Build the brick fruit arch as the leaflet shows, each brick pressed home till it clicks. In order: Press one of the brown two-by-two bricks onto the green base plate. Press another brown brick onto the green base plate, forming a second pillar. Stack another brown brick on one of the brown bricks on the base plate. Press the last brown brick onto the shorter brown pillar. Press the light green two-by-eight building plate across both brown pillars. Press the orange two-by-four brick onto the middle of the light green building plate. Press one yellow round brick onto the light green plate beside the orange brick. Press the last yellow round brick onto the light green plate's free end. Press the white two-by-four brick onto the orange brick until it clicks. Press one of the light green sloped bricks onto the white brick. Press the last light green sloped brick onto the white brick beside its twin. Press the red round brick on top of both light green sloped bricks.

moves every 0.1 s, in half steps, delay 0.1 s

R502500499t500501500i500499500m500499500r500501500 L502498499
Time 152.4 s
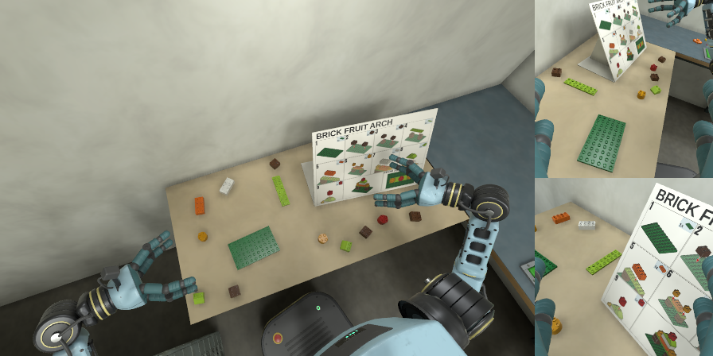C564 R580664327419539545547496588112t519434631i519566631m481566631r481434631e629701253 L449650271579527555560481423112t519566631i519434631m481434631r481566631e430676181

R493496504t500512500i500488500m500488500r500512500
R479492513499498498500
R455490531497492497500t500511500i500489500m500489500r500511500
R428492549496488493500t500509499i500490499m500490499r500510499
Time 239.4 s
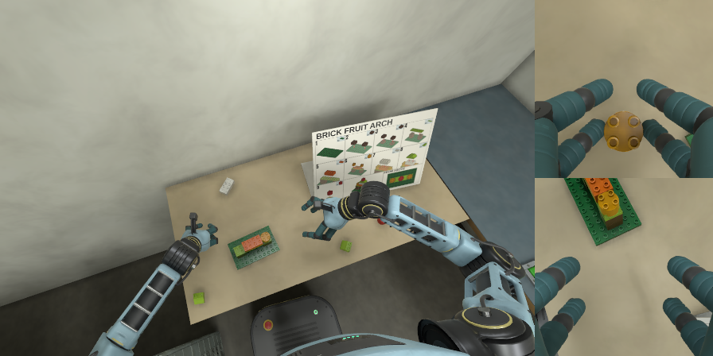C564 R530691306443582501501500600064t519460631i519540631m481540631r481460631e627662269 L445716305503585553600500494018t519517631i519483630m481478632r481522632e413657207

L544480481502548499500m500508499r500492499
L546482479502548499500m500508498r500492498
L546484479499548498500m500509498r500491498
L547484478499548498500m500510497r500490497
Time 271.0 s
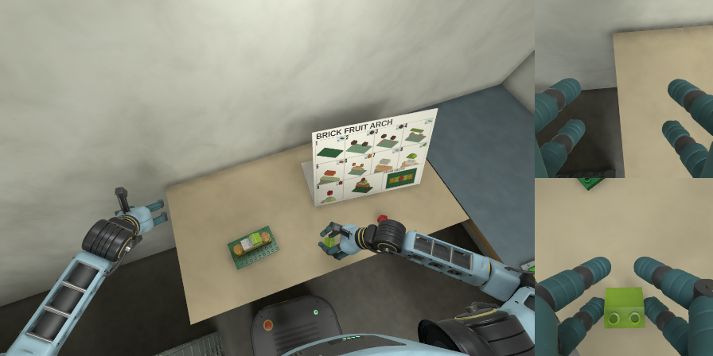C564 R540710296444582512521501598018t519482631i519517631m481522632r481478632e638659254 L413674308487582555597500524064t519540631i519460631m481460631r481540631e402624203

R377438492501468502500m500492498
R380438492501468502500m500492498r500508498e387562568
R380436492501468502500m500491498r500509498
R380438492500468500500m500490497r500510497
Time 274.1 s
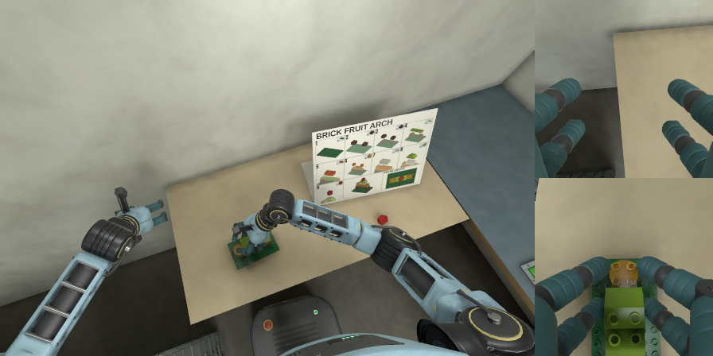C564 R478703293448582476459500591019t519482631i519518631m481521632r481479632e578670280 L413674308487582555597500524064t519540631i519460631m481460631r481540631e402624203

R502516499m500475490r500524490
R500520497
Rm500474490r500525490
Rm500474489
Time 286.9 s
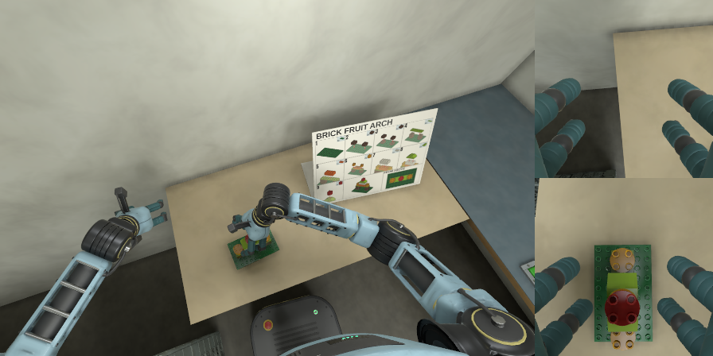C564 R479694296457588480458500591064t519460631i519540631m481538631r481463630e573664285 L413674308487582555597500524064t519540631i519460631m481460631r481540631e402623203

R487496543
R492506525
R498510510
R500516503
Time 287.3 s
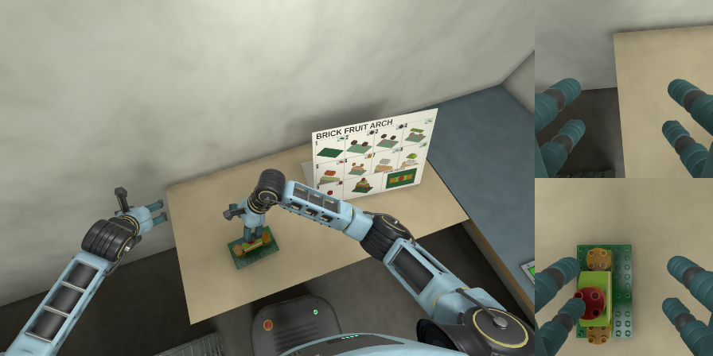C564 R477693303458588480458500591064t519460631i519540631m481539631r481460631e570662286 L413674308487582555597500524064t519540631i519460631m481460631r481540631e402623203

R500522500
R496530501
R491534502
R493534501
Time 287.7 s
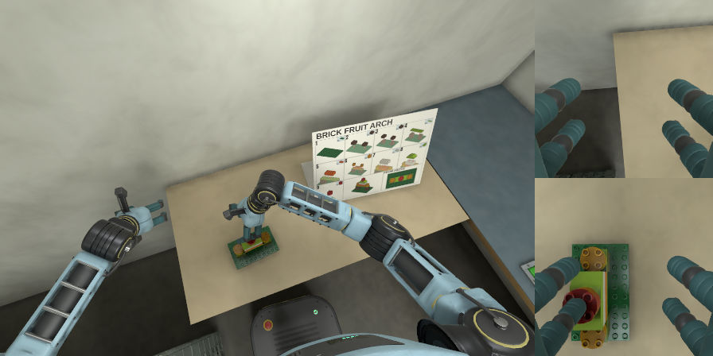C564 R476696303457588480458500591064t519460631i519540631m481540631r481460631e570662286 L413674308487582555597500524064t519540631i519460631m481460631r481540631e402623203

hold
R494532500
R496528501
R502514499r500501504
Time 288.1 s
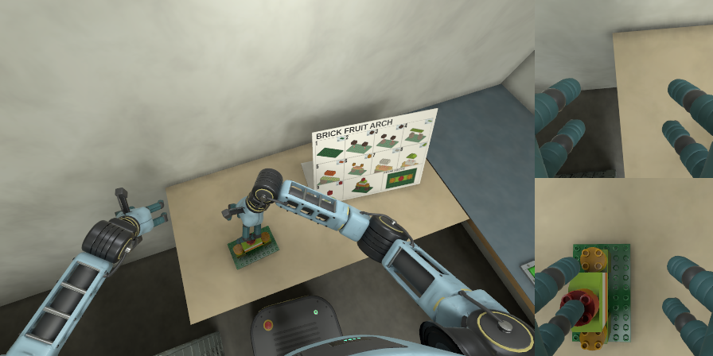C564 R476697303459589478457503590064t519460631i519540631m481540631r481459629e567661286 L414674308487582555597500524064t519540631i519460631m481460631r481540631e402623204

R506498495r500502504
R508486493r500502504
R508478493r500502503
R506478495r500501502
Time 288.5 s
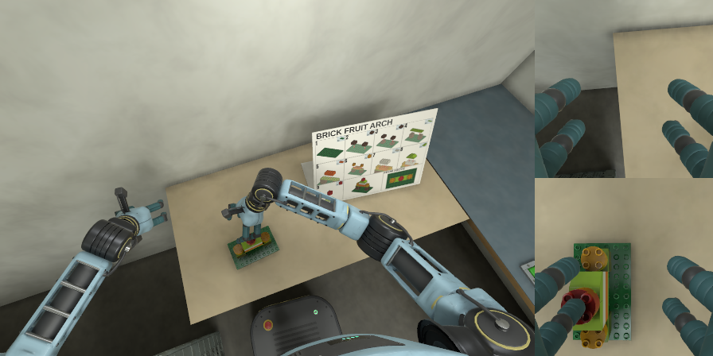C564 R476696303459589478458503591064t519460631i519540631m481540631r481460631e568661286 L413674308487582555597500524064t519540631i519460631m481460631r481540631e402624203

hold
Rr500499499
Rr500499498
hold
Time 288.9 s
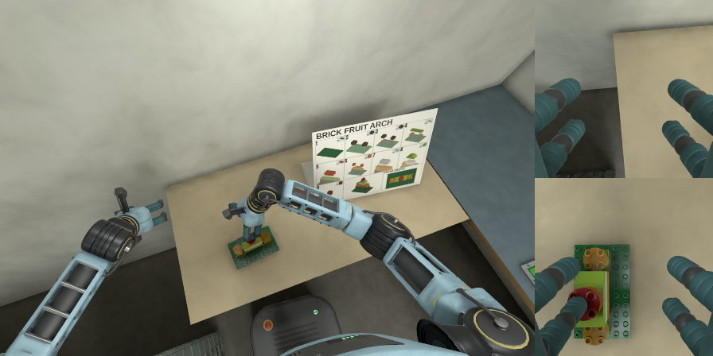C564 R477693303458588480458500591064t519460631i519540631m481540631r481461633e570661287 L413674308487582555597500524064t519540631i519460631m481460631r481540631e402623203

hold
R504482499
R508464501e495494504
R526442509
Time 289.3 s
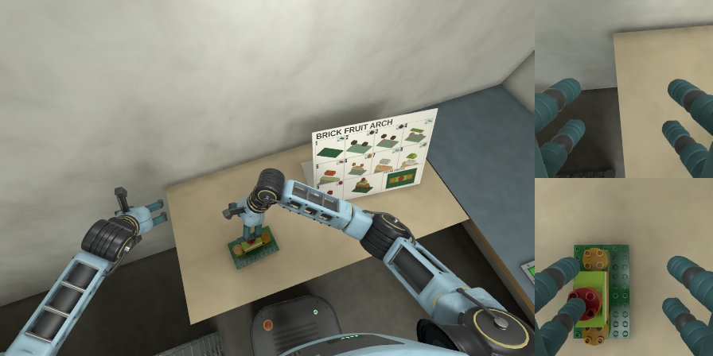C564 R477693303457588480458500591064t519460631i519540631m481540631r481460631e570661287 L413674308487582555597500524064t519540631i519460631m481460631r481540631e402623203

R548430519
R567422529
R577424531
R570436529
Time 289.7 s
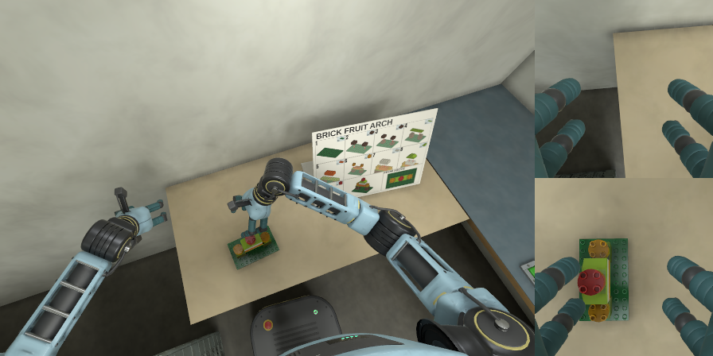C564 R482683306457588481458499591064t519460631i519540631m481540631r481460631e574659289 L413674308487582555597500524064t519540631i519460631m481460631r481540631e402623203

R555454521
R535472513
hold
hold
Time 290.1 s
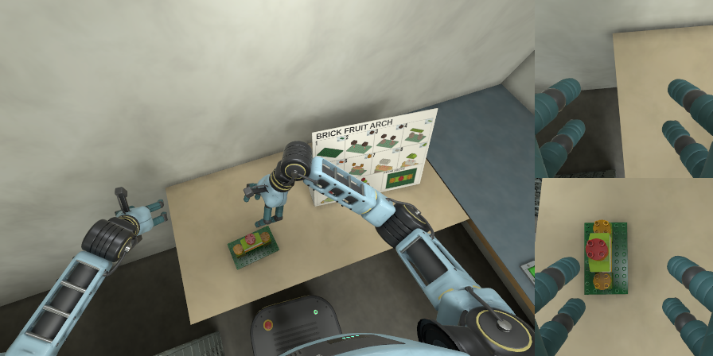C564 R492674310457588481458500591064t519460631i519540631m481540631r481460631e580656292 L413674308487582555597500524064t519540631i519460631m481460631r481540631e402623203

hold
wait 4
R504500499
hold
hold
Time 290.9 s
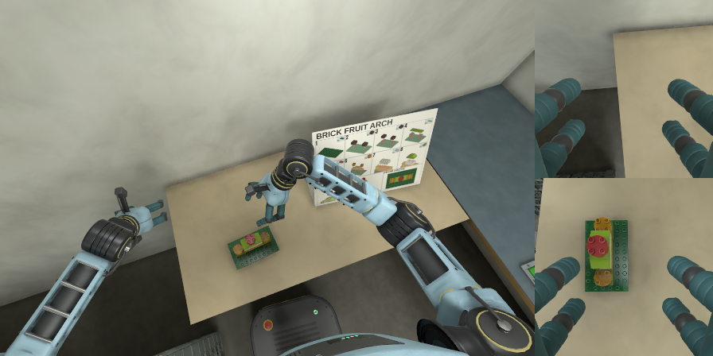C564 R493673310457588480458500591064t519460631i519540631m481540631r481460631e580656292 L413674308487582555597500524064t519540631i519460631m481460631r481540631e402623203

hold
hold
hold
hold
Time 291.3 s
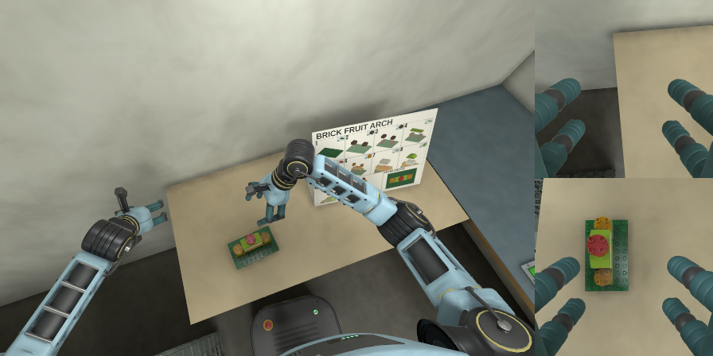C564 R493673310457588480458500591064t519460631i519540631m481540631r481460631e580656292 L413674308487582555597500524064t519540631i519460631m481460631r481540631e402623203

hold
hold
hold
hold
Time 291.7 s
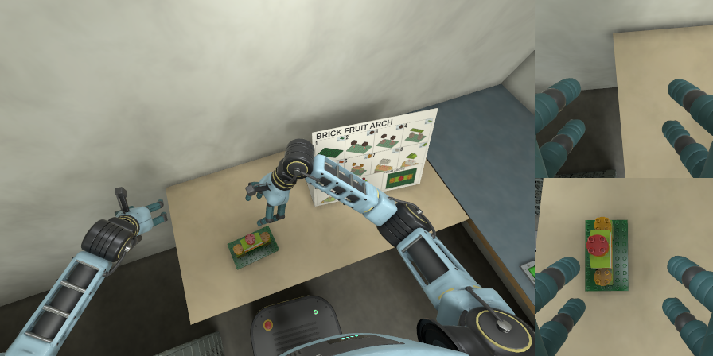C564 R493673310457588480458500591064t519460631i519540631m481540631r481460631e580656292 L413674308487582555597500524064t519540631i519460631m481460631r481540631e402623203

done
